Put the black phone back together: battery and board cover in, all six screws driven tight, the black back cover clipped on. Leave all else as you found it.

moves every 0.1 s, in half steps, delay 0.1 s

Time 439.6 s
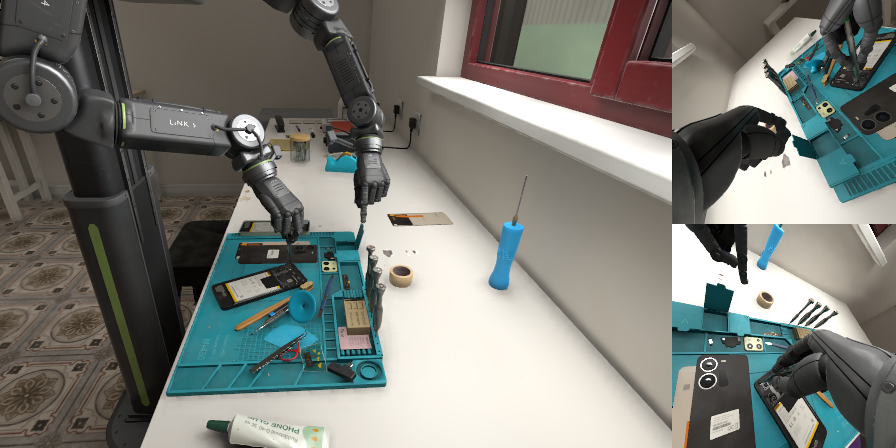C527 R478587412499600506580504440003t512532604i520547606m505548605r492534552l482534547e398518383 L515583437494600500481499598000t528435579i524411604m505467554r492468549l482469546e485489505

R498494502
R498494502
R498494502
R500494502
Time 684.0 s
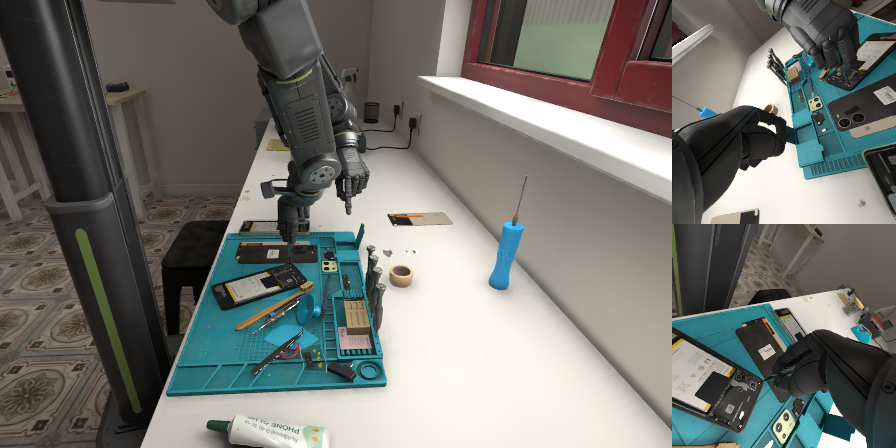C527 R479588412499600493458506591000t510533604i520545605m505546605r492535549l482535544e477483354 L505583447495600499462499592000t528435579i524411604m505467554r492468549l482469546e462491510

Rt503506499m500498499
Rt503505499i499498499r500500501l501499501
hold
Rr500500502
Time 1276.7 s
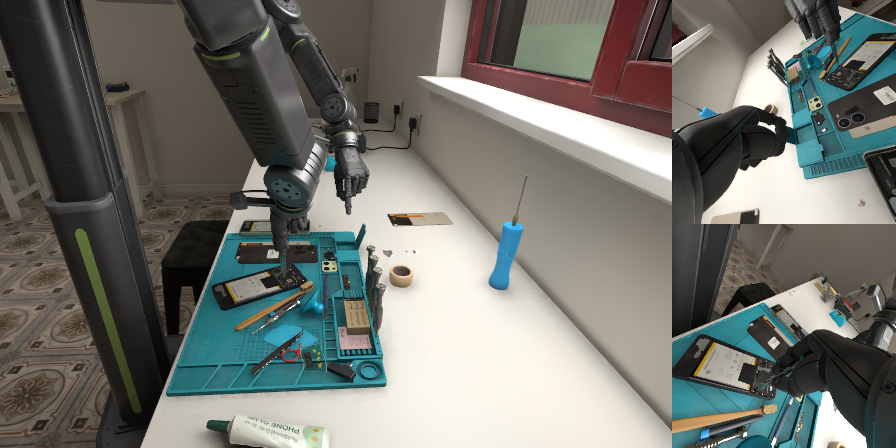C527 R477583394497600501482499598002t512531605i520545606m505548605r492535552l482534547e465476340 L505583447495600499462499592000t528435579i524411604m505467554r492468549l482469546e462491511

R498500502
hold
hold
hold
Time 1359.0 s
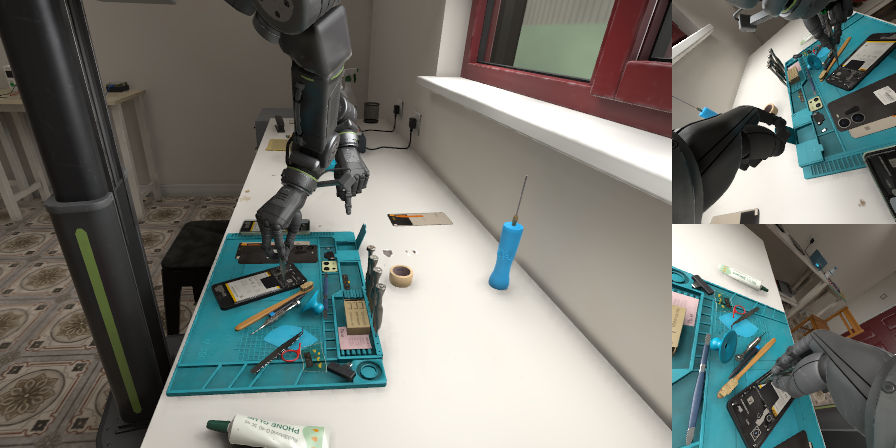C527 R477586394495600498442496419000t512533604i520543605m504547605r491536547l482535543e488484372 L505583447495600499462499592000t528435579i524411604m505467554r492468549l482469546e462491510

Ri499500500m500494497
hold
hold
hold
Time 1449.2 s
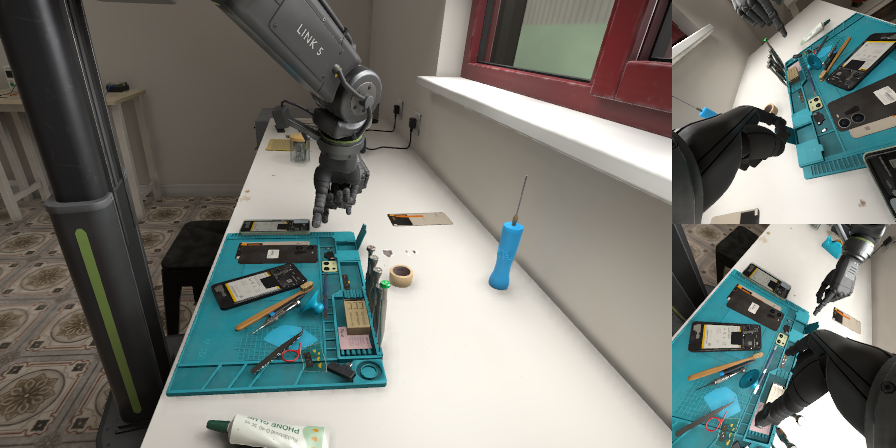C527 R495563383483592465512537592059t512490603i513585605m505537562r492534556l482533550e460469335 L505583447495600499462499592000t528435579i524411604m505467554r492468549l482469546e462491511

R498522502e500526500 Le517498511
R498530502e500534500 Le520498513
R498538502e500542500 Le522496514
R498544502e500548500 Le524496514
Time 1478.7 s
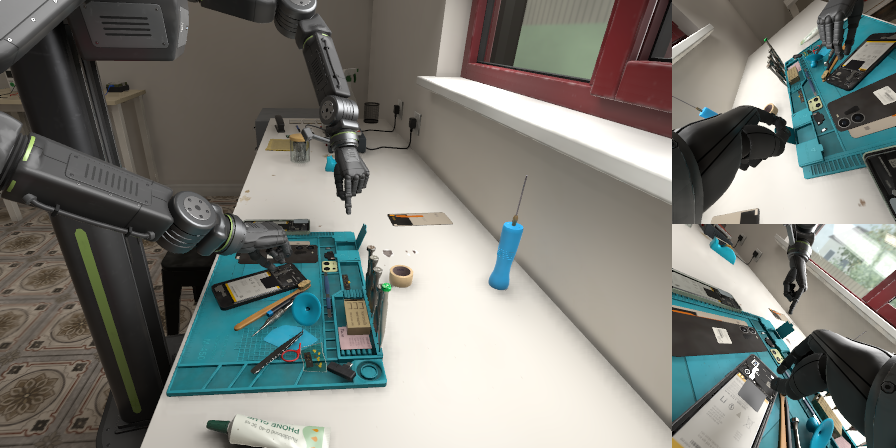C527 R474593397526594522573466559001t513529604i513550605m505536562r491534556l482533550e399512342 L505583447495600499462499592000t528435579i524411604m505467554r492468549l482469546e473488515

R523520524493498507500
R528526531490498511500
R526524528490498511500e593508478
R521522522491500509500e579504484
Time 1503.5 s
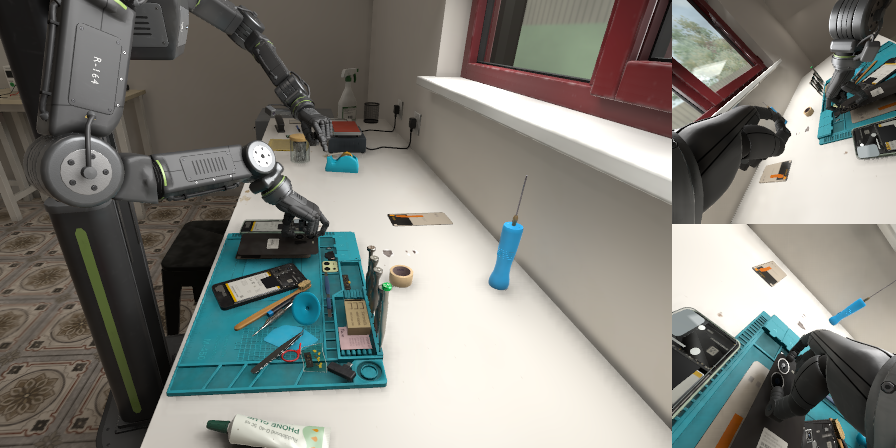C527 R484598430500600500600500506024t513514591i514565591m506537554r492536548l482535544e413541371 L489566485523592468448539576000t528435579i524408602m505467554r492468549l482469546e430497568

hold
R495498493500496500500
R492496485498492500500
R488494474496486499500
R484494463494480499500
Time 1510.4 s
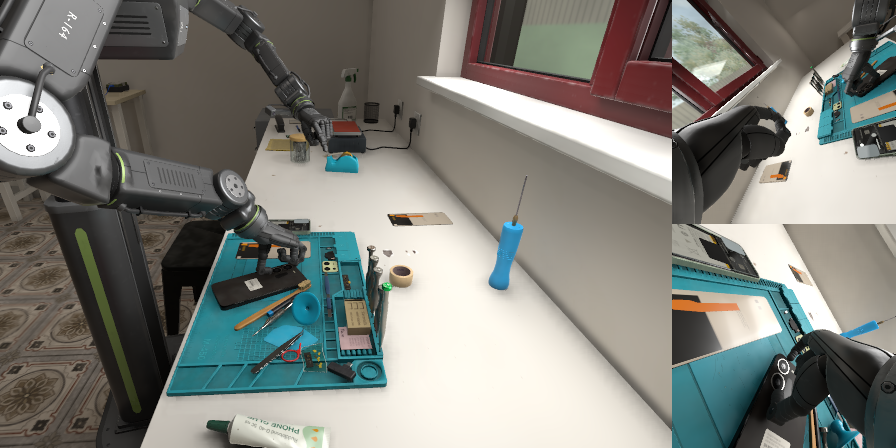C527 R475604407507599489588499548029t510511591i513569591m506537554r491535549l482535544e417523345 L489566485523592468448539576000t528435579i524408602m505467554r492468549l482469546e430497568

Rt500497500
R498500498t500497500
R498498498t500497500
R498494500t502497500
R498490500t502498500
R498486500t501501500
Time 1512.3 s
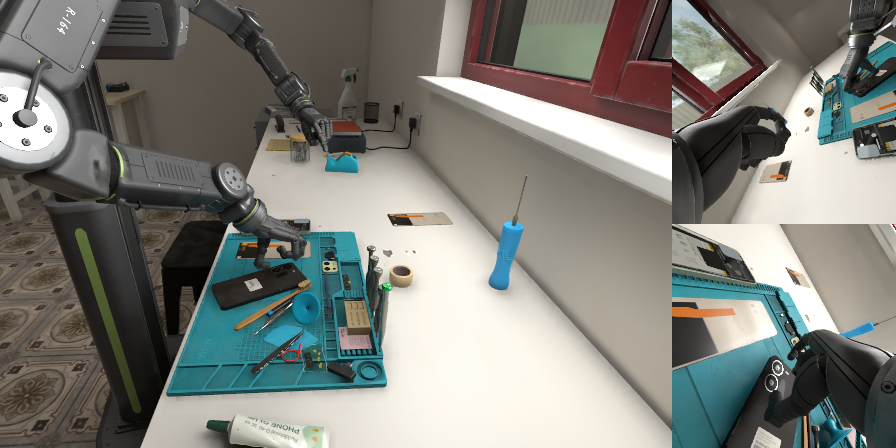C527 R475601407507599489588499548030t513510591i513569591m506537562r492534555l482533550e418521343 L489566485523592468448539576000t528435579i524408602m505467554r492468549l482469546e430497568

R490498486504500503500t500499500i500499500
R481498477506498503500t500503500i500496500
R475498468507498505500t500510499i501490498m500500498r500500498l500500499e511462469
R471500463509498506500t500501499i500501500m499500500r500500501l500500501e520452463
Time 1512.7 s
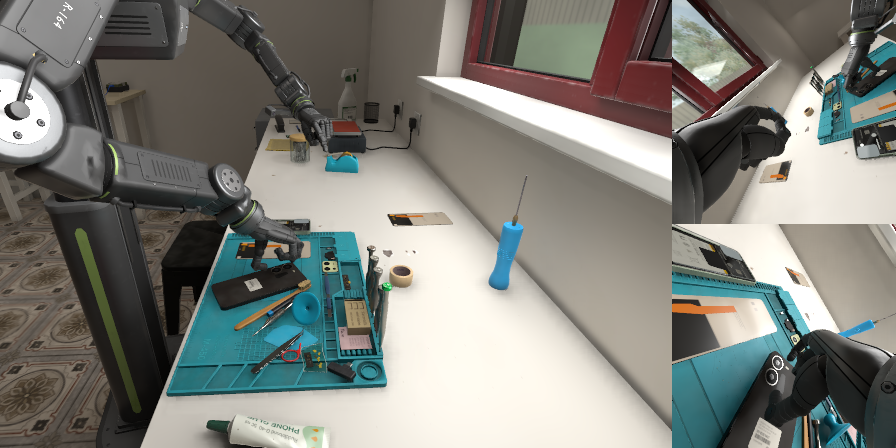C527 R473600404505600492587499548025t513513591i513564591m506537562r492534555l482533550e418518340 L489566485523592468448539576000t528435579i524408602m505467554r492468549l482469546e430497568

R470500461511498508500r500500501e526448462
R471500463511496508500t500495500m500500501r500500501l500500501e528450466
R471500465509496507500e525454472
R478504472507498505500e517468480
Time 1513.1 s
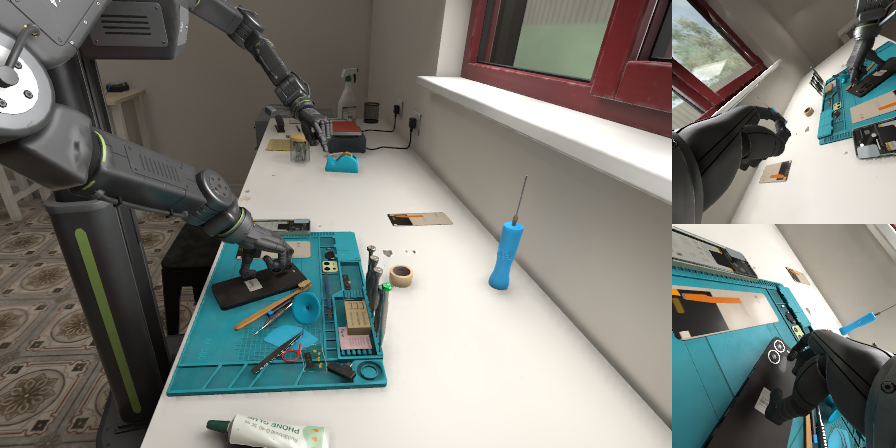C527 R468601398502600498587500550028t513511591i513568591m505537562r492534556l482533550e421510335 L489566485523592468448539576000t528435579i524408602m505467554r492468549l482469546e430497568

R483508481e508482489
R490512488e500498498
R495512495
R498510500
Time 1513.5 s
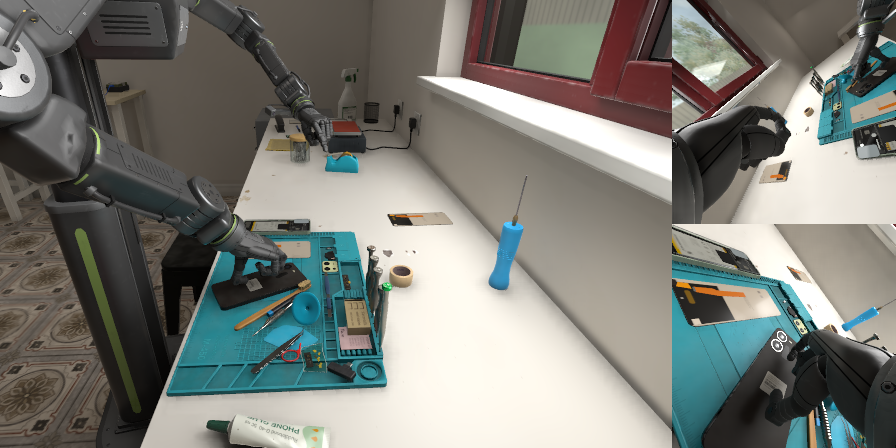C527 R466602396500600500587500550028t513511591i513568591m505537562r492534556l482533550e422508334 L489566485523592468448539576000t528435579i524408602m505467554r492468549l482469546e430497568

R498506500
hold
R498500500
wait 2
R498500500
R498506500
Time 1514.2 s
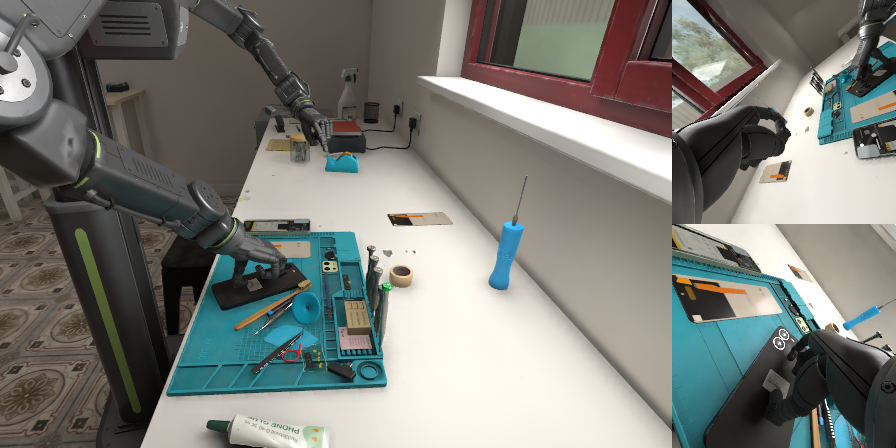C527 R466603396500600500587500550028t513511591i513568591m505537562r492534556l482533550e422508334 L489566485523592468448539576000t528435579i524408602m505467554r492468549l482469546e430497568

R498510500
R498512500
R498512500
hold
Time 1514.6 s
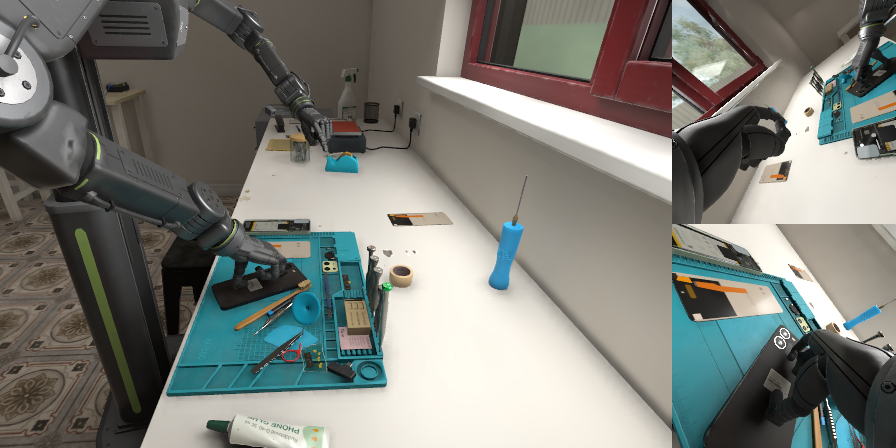C527 R466604396500600500587500550028t513511590i513568591m505537562r492534556l482533550e422509334 L489566485523592468448540576000t528435579i524408602m505467554r492468549l482469546e430497568

R498512500i500500501
hold
Rt501500500
R500512500
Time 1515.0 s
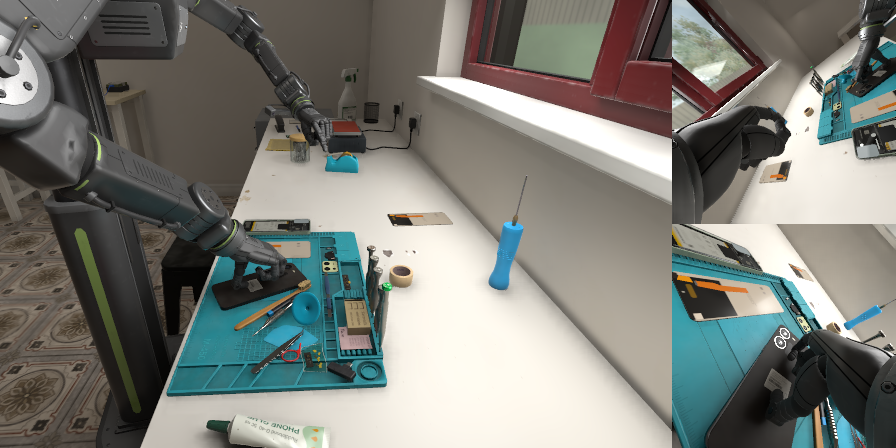C527 R466604396500600500587500550028t512511590i513568591m505537562r492534556l482533550e422509334 L489566485523592468448540576000t528435579i524408602m505467554r492468549l482469546e430497568

hold
Ri500499502
hold
Rt502499500
R500500500t502498501i500501502
R500496500t502497502i500503503
R498490498t502496501
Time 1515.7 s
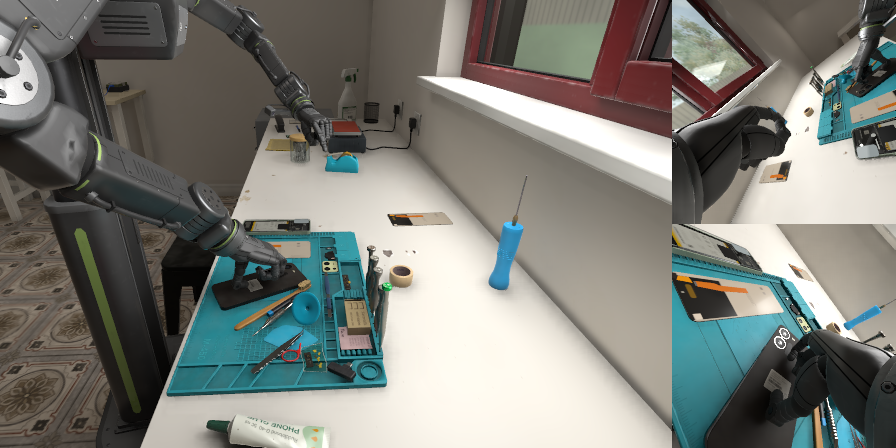C527 R466604396500600500587500550029t513511591i513567591m505537562r492534556l482533550e422509334 L489566485523592468448540576000t528435579i524408602m505467554r492468549l482469546e430497568

R497476495t501497501i499504502
R497458491500500498500t499499500i499504501
R495438483503500492500t499501500i500501499e519440471
R493426470508500487500t499500501i500501501e524418465
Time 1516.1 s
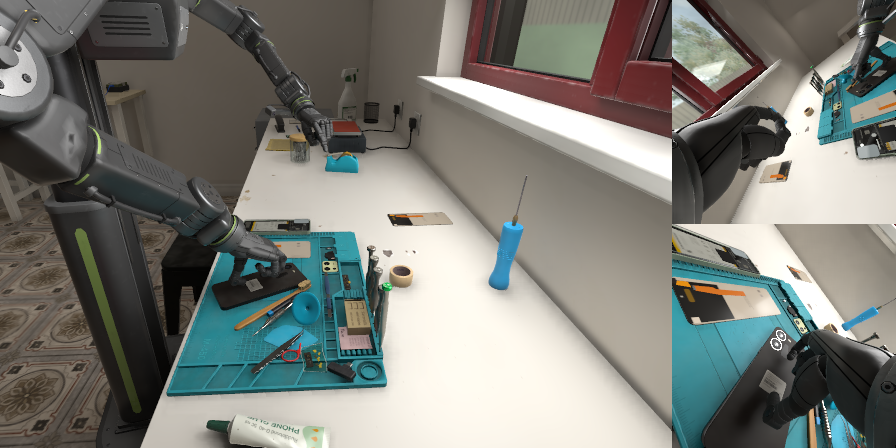C527 R466600395501600500587500550034t514507592i512571594m505537562r492534556l482533550e424504332 L489566485523592468448539576000t528435579i524408602m505467554r492468549l482469546e430497568

R491414454511500480500t499495507i500506507e541390460
R489404442514500474500t500491511i500509511e592370468
R486398437517500472500t500492510e661362491
R486394437521498471500e693378520
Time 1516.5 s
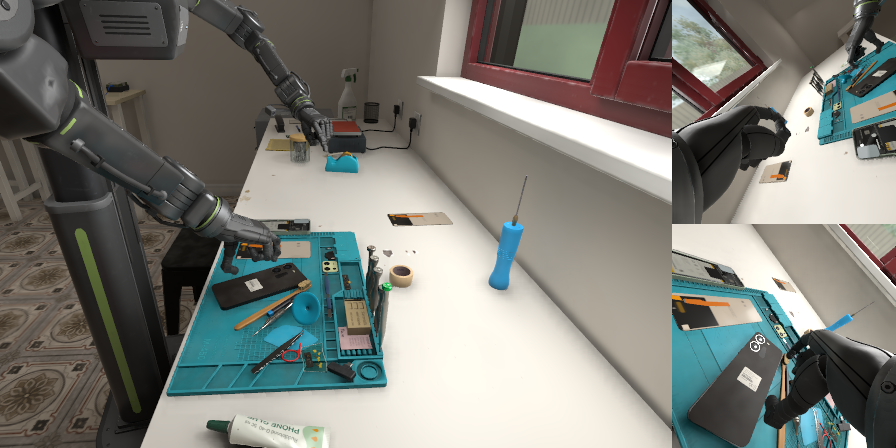C527 R465586386511599504586488549044t513501600i512580602m505537562r492534556l482533550e436485326 L489566485523592468448539576000t528435579i524408602m505467554r492468549l482469546e430497568

R488396433523498469500i500500501e668402537
R489402425523498471500t500499501e608422535 Le500498500
R488414425518500475500e557442523 Le500502500
R487428429514500478500e524458514
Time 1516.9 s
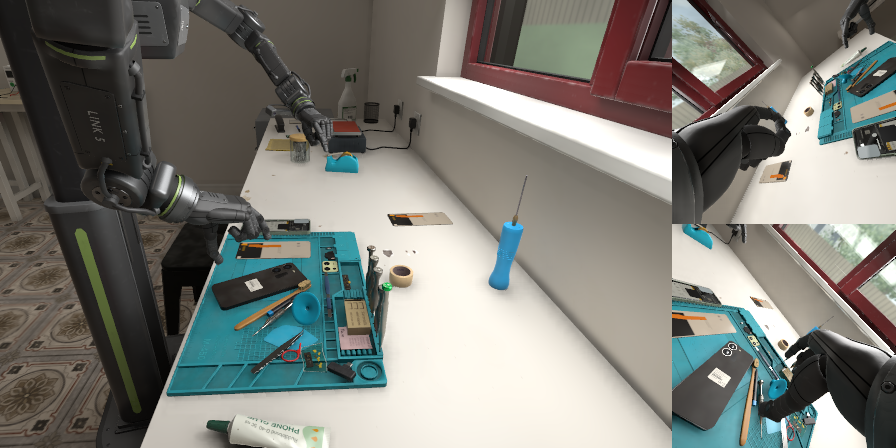C527 R464570376527595515583469547047t513498604i512581604m505537562r492534556l482533550e459470331 L490566485523592468448539576000t528435579i524408602m505467554r492468549l482469546e430497568

R489446444511502481500e511470506
R492460458506500487500e500478502
R494476475504500490500e500488500
Re498496500
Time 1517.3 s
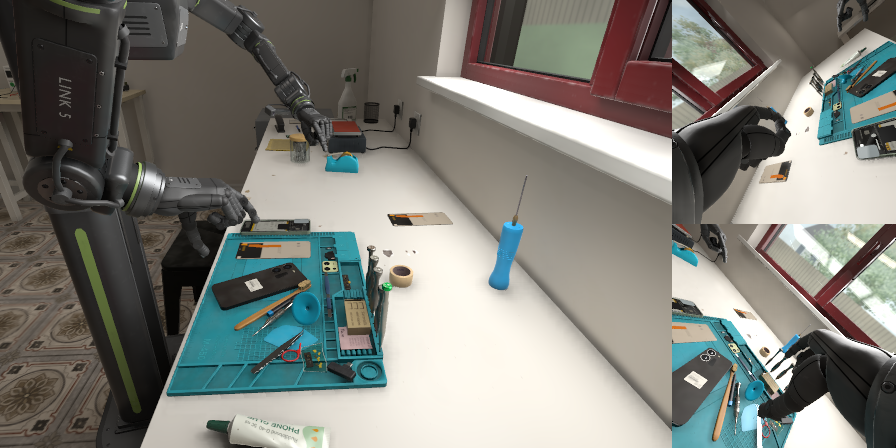C527 R463561367535591521579459545048t513498604i512581604m505537562r492534556l482533550e460466332 L489566485523592468448539576000t528435579i524408602m505467554r492468549l482469546e430497568

hold
hold
hold
hold
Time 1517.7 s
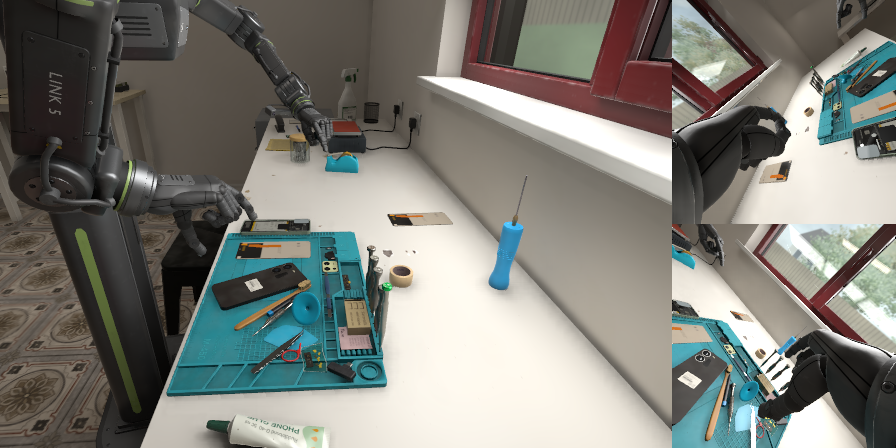C527 R462560366537590521578457545048t513498604i512581604m505537562r492534556l482533550e460466332 L489566485523592468448539576000t528435579i524408602m505467554r492468549l482469546e430497568

hold
hold
hold
R498500502
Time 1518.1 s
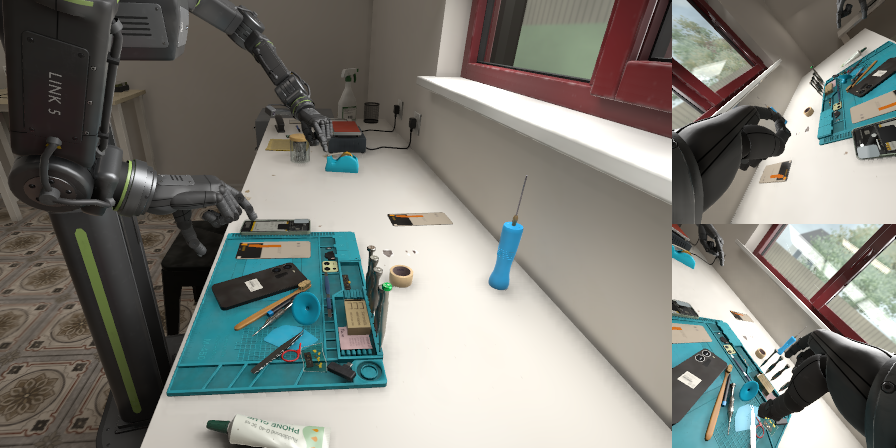C527 R462560366537590521578457545048t513498604i512581604m505537562r492534556l482533550e460466332 L489566485523592468448539576000t528435579i524408602m505467554r492468549l482469546e430497568

hold
hold
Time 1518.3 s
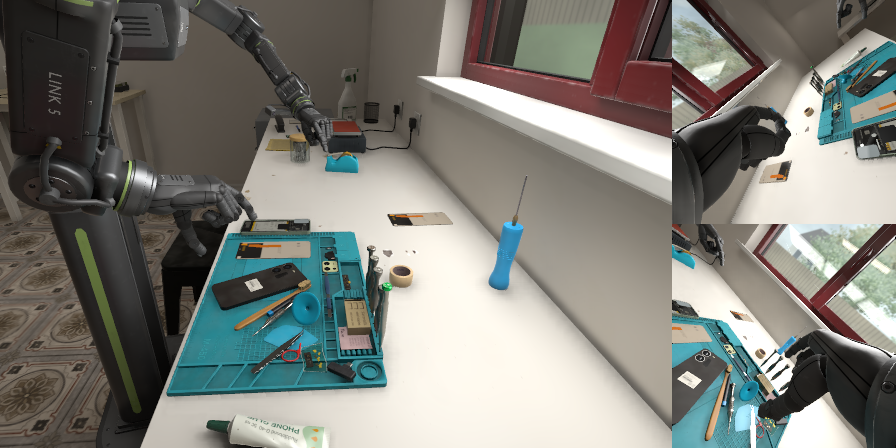C527 R462561366537590521578457545048t513498604i512581604m505537562r492534556l482533550e460466332 L489566485523592468448539576000t528435579i524408602m505467554r492468549l482469546e430497568

R498498502
done
